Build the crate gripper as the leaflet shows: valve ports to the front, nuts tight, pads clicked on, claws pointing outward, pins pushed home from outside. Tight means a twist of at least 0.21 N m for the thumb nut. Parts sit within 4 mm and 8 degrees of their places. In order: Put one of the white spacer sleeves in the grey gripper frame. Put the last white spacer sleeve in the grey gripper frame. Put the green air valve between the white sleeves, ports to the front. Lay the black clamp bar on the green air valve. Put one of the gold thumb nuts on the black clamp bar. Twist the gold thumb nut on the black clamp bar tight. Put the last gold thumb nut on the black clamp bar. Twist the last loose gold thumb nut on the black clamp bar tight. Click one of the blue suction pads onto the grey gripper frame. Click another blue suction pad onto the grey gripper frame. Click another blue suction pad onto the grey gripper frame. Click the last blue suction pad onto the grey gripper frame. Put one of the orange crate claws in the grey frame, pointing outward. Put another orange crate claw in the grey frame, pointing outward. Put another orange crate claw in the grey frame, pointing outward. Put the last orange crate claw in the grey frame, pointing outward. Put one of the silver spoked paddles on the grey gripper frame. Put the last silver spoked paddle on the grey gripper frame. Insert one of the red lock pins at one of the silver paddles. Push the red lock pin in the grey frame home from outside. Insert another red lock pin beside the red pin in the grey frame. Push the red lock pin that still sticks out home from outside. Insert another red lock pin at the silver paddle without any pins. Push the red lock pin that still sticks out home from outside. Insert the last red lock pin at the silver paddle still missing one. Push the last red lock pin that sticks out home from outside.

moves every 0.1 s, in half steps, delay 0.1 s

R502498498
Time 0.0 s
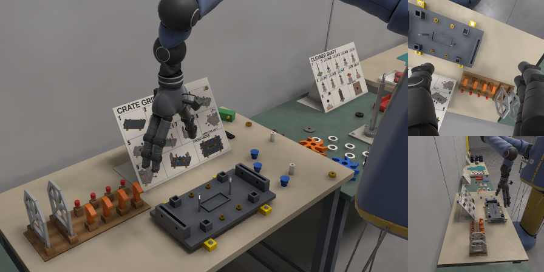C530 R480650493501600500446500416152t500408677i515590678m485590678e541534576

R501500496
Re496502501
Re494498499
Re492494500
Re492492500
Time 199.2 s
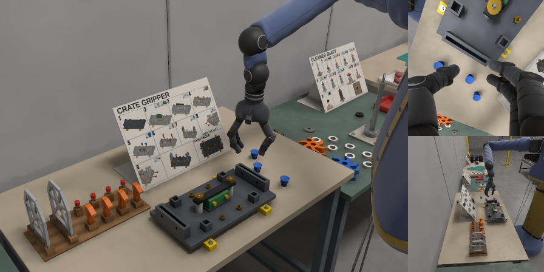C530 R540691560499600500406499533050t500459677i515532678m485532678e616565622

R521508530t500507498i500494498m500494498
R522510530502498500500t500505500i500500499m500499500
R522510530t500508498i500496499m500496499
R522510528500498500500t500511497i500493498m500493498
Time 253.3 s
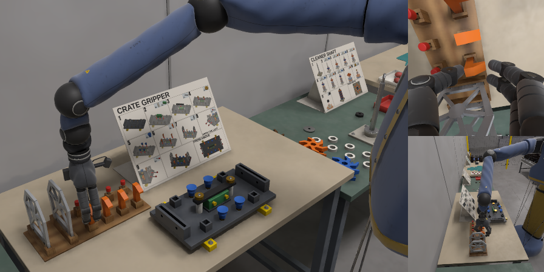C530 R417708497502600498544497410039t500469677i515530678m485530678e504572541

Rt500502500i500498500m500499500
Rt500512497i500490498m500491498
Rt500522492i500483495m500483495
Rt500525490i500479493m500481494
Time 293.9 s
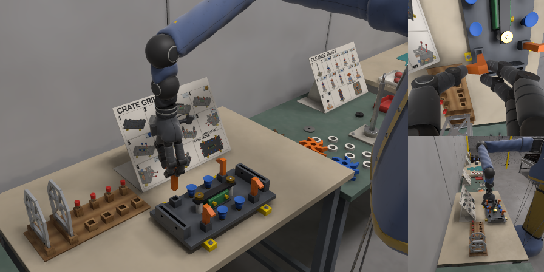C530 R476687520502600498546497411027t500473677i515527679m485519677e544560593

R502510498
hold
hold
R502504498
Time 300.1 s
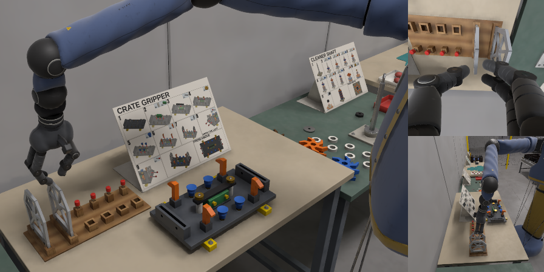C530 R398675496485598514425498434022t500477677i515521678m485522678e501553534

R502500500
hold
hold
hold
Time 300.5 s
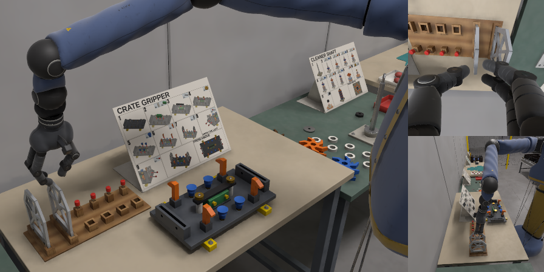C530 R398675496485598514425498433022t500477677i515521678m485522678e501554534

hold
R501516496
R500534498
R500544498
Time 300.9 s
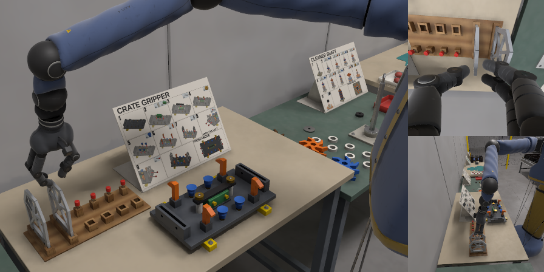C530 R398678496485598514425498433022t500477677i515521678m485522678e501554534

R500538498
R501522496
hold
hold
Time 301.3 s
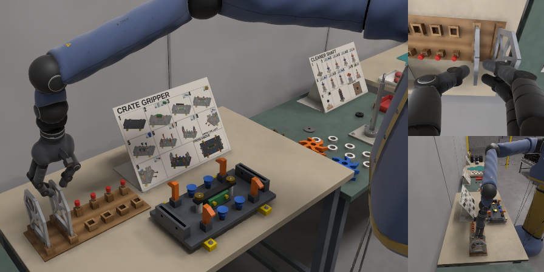C530 R398685496485598514425498434022t500477677i515521678m485522678e500560532

R504496497
hold
hold
Rt500505500i500496500m500495500
hold
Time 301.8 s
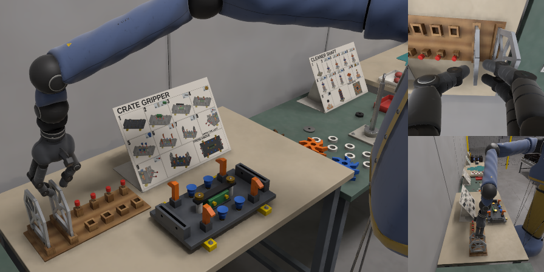C530 R398684496485598514425498433022t500477677i515521678m485522678e500560533

Rt500505500i500496500m500495500
Rt500505500i500496500m500495500
Rt500505500i500496500m500495500
Rt500505500i500496500m500495500
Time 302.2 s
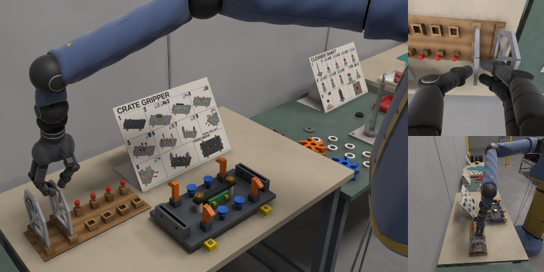C530 R398684496485598514425498433010t500483677i515516678m485516678e500560533

Rt500505500i500496500m500495500
Rt500500499i500496500m500499500
Rt500501499i500499500m500498499
Rt500510495i500494497m500491496
Rt500521491i500487494m500485493
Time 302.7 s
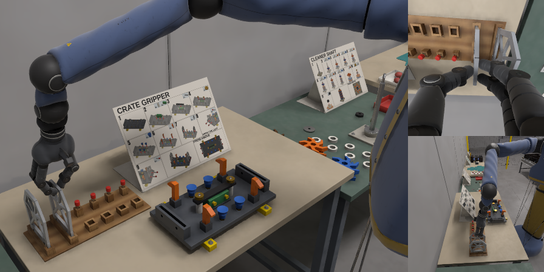C530 R398684496485598514425498433005t500485677i515513678m485513678e500560533

R502494498t500527487i500482492m500480491
R502488498t500525487i500482492
R504482497m500480491
R504474497
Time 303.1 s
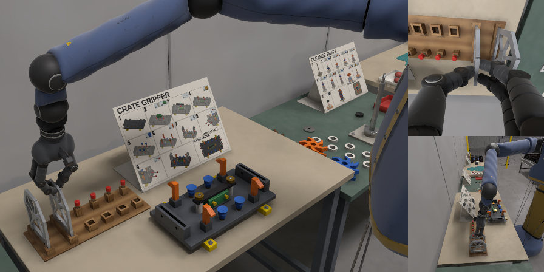C530 R398684496485598514425498433001t500488676i515512678m485512678e500560533

R502468498
R501464496
R503464495
R502470498e498486492
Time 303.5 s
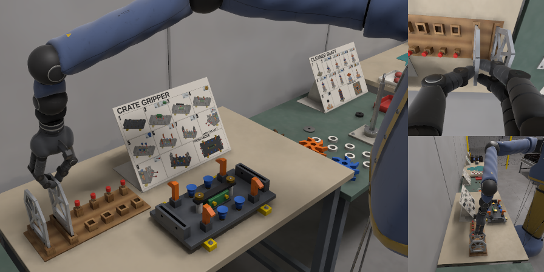C530 R398678496485598514425498433001t500488676i515512678m485512678e500557534

hold
hold
hold
hold
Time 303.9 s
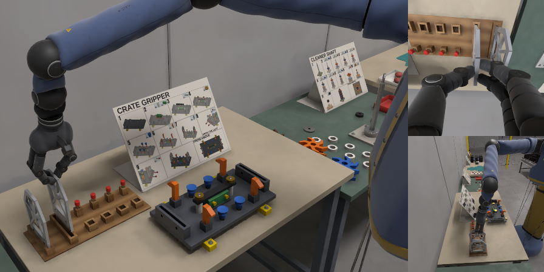C530 R398675496485598514425498433001t500488676i515512678m485512678e501554534

R505466497500498500500
R510434500500496500500
R528406508500486500500
R550400514500472500500e535432560
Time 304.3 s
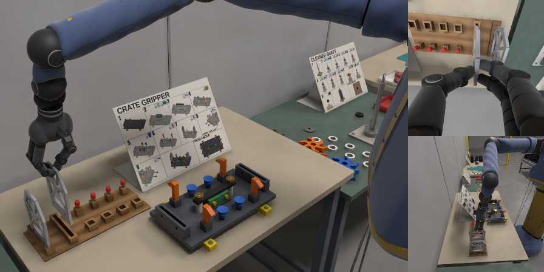C530 R399667497484598513427498432001t500488676i515512678m485512678e502550536

R575412529500454500500e555428591
R600440539500438498500e569444608
R613466544500430498500e584462622
R613480544500428498500e589474616
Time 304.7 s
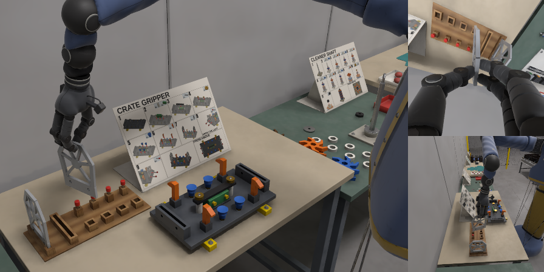C530 R416651503480598507457497410001t500488676i515512678m485512678e514535555

R613488544500428498500e591480608
R615490544500428498500e594484601
R617488543500428498500e597488594
R617488543500428498500e599488586
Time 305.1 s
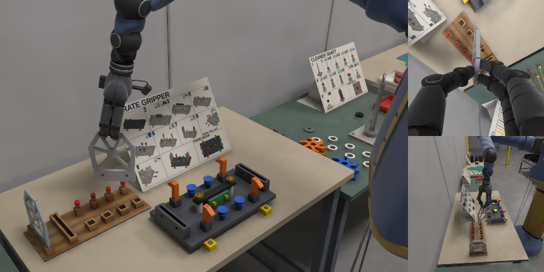C530 R440649512478598496507498400001t500488676i515512678m485512678e534529579

R615488544500426498500e600492580
R615490544499426496500e598496572
R613490544499428496500e597496564
R613490544499428496500t500523488i500481491e595494556
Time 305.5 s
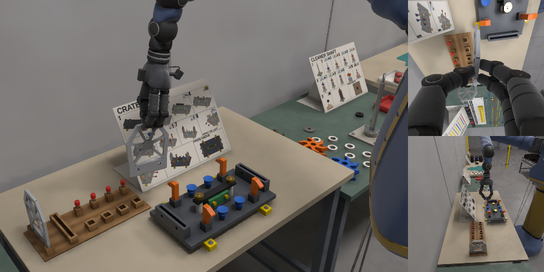C530 R465647522484598486557497418001t500488676i515512678m485512678e556526596

R613488542499426496500e592492549
R613488542500426498500e588494541
R615488544499426496500e585494538
R615488542499428496500e581512536
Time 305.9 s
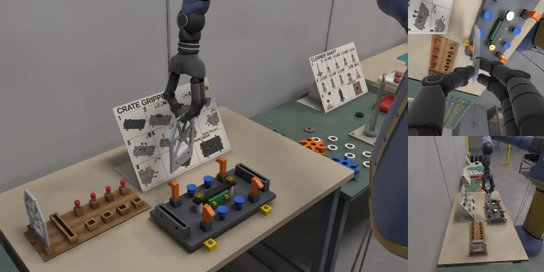C530 R489645531493597479591497458001t500488676i515512677m485512678e576524606

R613488542501428496500e579526539
R613490544501428496500e573518530
R615490544501426496500e570500520
R614490540501426496500e567496517
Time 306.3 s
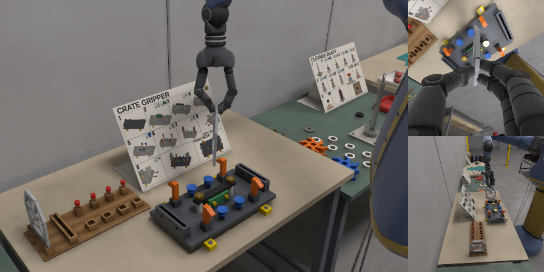C530 R513643541506597478599496509001t500488676i515512677m485512678e594526613

R612504538501428496500e560506516
R608526537501432496500e552516516
R586560531501444496500e529528512
R559584521504460497500e506536511
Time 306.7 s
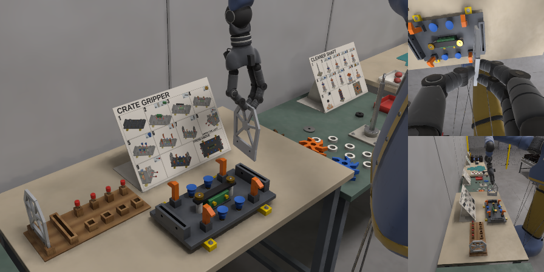C530 R536646549516597484583496556001t500488676i515512677m485512678e608528617

R531584510502478498500e489538506
R513562503e491526504
R504534499502498500500e495516503
hold
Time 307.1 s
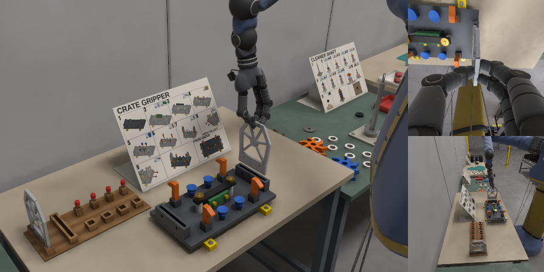C530 R542663552519597486574495567001t500488676i515512677m485512678e607534618

hold
hold
hold
hold
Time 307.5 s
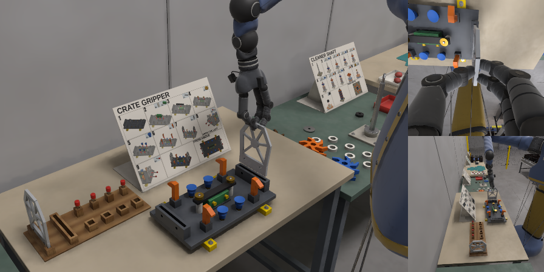C530 R542663552519597487574495567001t500488676i515512677m485512678e607535618

hold
hold
R501494496
hold
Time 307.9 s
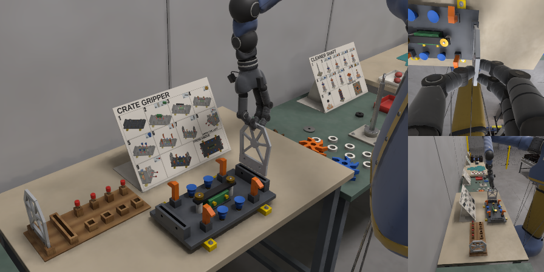C530 R542663552519597487574495567001t500488676i515512677m485512678e607535618

hold
hold
R498500500498500498500
R495504503495500495500
R493506504495500495500
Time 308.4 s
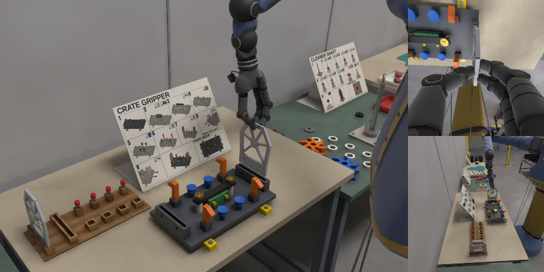C530 R542663552519597486574495567001t500488676i515512677m485512678e606535618

R495506503497500495500
R498506500
R500504498
R500502498
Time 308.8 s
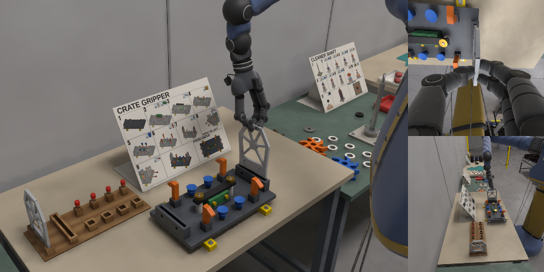C530 R540666553523596484574494568001t500488676i515512677m485512678e604535618

R500500500
R503502495503500504500
R506502491505500505500
R510502488507498507500
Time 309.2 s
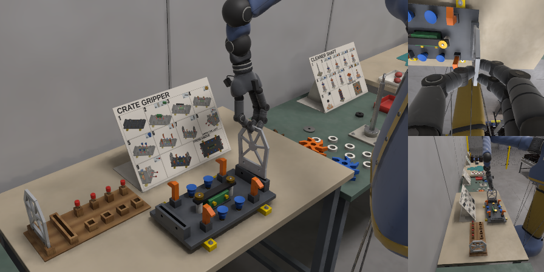C530 R540667553522596484574494567001t500488676i515512677m485512678e604536618

R510500488505500505500
R506498491503500504500
hold
Rt500522489i500480490
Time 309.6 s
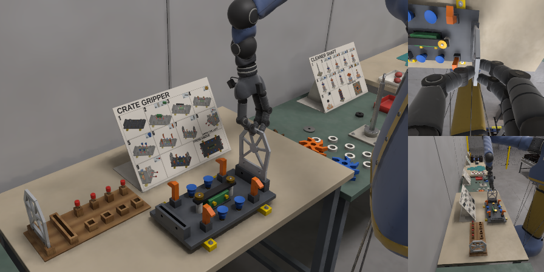C530 R542668551519597488574494568001t500488676i515512677m485512678e604537618

hold
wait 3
R504496497
hold
hold
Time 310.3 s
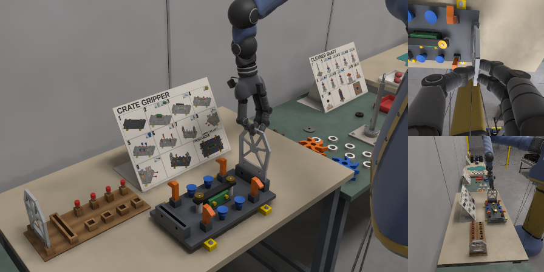C530 R542668551519597488573494568001t500488676i515512677m485512678e604537618

hold
R501512496e501520504
R503530495e499540506
R503538495e497540505
R502534498
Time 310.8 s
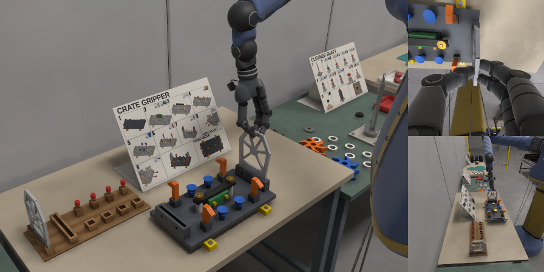C530 R542671551519597488573494568001t500488676i515512677m485512678e604540619

R502518498
hold
hold
R503496495t500517492i500485493m500485493
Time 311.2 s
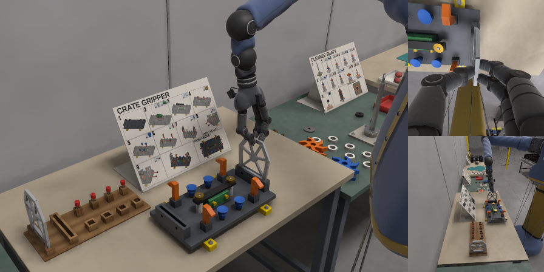C530 R542677551519597488573494568001t500488676i515512677m485512678e603544619

Rt500506498i500495498m500495498
Rt500499500i500501500m500501500
Rt500498500i500502500m500502500
R502498498t500497500i500503500m500503500
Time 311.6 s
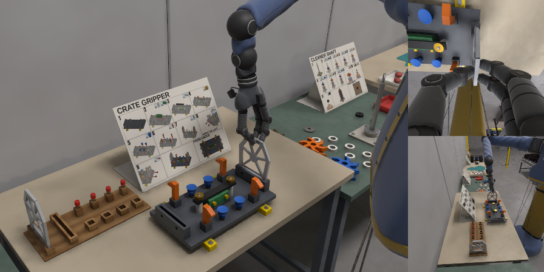C530 R542676551519597488573494568005t500486676i515514678m485514678e603544619

Rt500496500i500504500m500504500
Rt500493500i500506500m500506500
hold
hold
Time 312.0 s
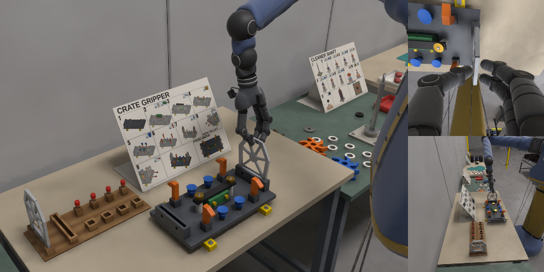C530 R542677551519597488573494568015t500481676i515518678m485518678e603544619

hold
hold
hold
R502472498t500499500i500501500m500501500
R499446496
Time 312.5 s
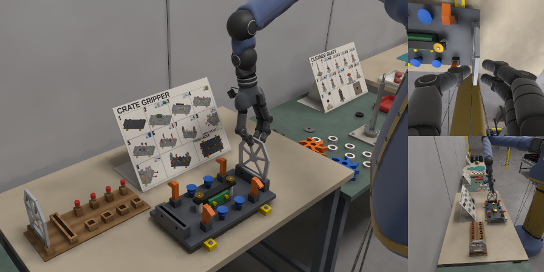C530 R542677551519597488573494568019t500478676i515521678m485520678e603544619

R494424493500504500500t500499500
R483414487500512500500e513462495
R450424474500530500500e481462488
R416444460500548498500
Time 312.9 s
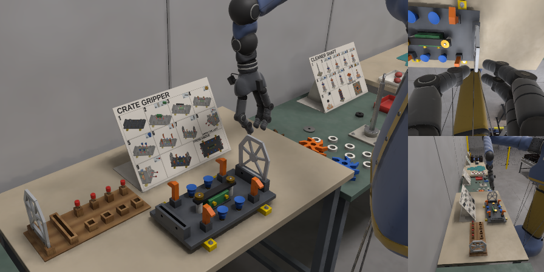C530 R540663550517598487576495565021t500477676i515521678m485521678e607538619

R394472450500562498500
R388492450498566500500
R387500448498568502500
R389500447499568504500e434506479
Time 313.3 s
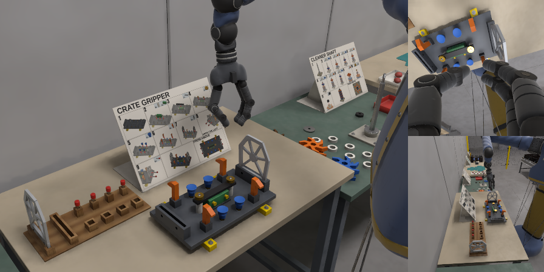C530 R519656541512597481596494529021t500477676i515521678m485521678e593535615

R389500445499568504500
R389498445499568504500
R387500446501568504500
R387502448501568504500
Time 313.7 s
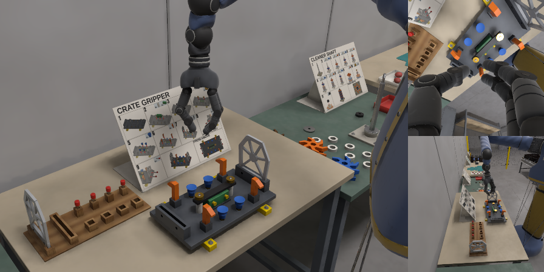C530 R495656531501598478598494479021t500477676i515521678m485521678e577536609

R385502446501568504500e423516463
R387502446499568504500e422512457
R387498446501568504500
R389500445501568504500
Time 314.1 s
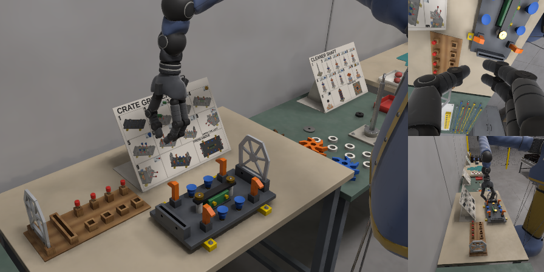C530 R470657520491598481576495435021t500477676i515521678m485521678e558538600

R387500446501568504500
R387502446501568504500e409516427
R385500446503568504500
R387500446503568504500
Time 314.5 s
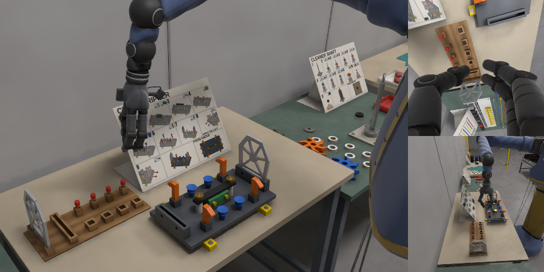C530 R445658510483598489536495407021t500477676i515521678m485521678e539541586

R386500444502568502500
R386500444502568502500
R387502446503566504500e412522379
R387502446503566504500
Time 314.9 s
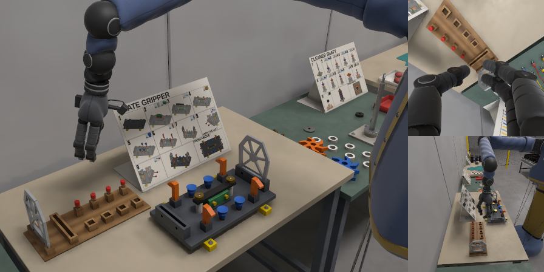C530 R421659499481598499487497401021t500477676i515521678m485521678e519545565

R394500450502564502500
R403504453502560502500
R412524459505552503500e439528351
R423552465505544503500e450536353
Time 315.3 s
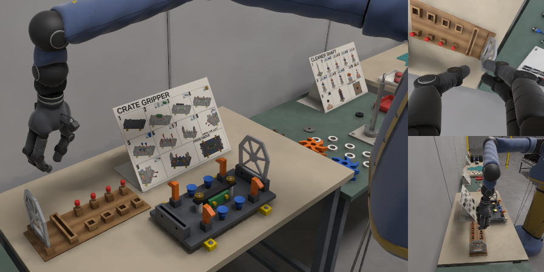C530 R397660489483598508444497417021t500477676i515521678m485521678e502550537

R446564474503532504500e464554385
R475562487503516504500e482558432
R494542499503506504500e490540471
R500520502e494522483
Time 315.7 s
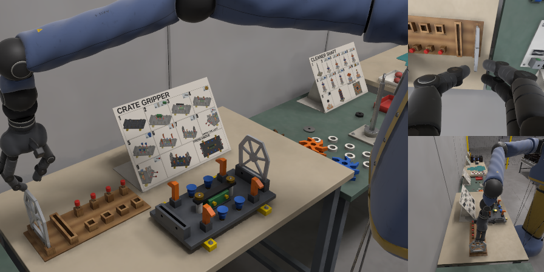C530 R385672484486598514426499433021t500477676i515521678m485521678e494558514

hold
hold
hold
hold
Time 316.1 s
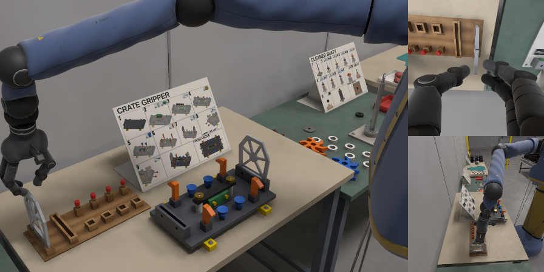C530 R385675484485598514425498434021t500477676i515521678m485521678e494560513

R502516498500498500500
R500534500
R502542500
R502536498
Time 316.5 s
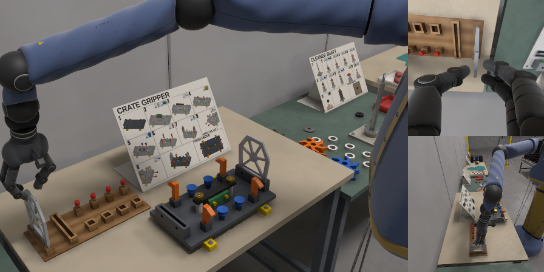C530 R385679484485598514426498433021t500477676i515521678m485521678e494563513

R502520498
hold
hold
R504496497
